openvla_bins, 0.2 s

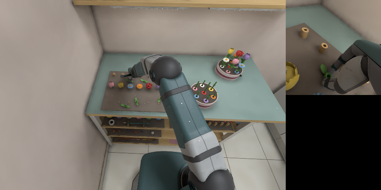R -95 -110 1007, -21 58 79, -11 -82 57, 5, tips 15 31 124, 16 57 126, 6 44 72. Camera 790, 0 -57 -82

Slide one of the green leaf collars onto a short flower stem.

138 121 110 128 129 129 4 128 128 128 128 128 128 128 128 128
